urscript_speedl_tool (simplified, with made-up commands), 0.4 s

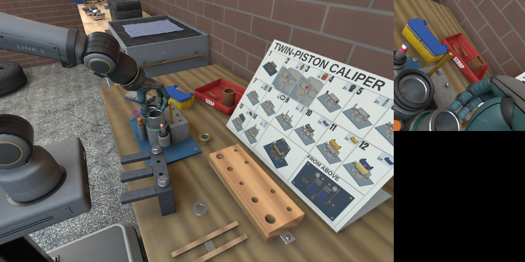R -128 332 529, 0 100 0, 70 0 71, 31, tips 12 18 104, 20 62 105, 5 61 105. Base. Camera 457, -2 62 79, 100 3 0

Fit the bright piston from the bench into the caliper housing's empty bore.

speedl(in_tool([0.000, -0.001, 0.032, 0.00, 0.00, 0.00]), a=5)
rq_move(155)
set_thumb([0.000, 0.000, 0.000])
set_index([0.000, 0.000, 0.000])
set_middle([0.000, 0.000, 0.000])
set_base([0.000, 0.000, 0.000])
